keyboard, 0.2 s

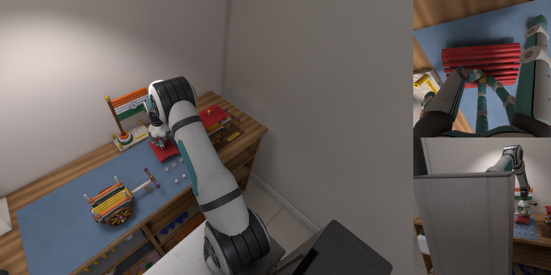R -233 808 690, 0 100 0, -42 0 -91, 11, tips 0 -13 146, 107 -34 135, 9 12 147, -8 11 147, -108 -35 133. Base. Camera 887, 0 74 67, 100 0 0

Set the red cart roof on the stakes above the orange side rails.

> r26 s2 x11 index -2 1 2 middle -1 -1 0 little 5 1 4
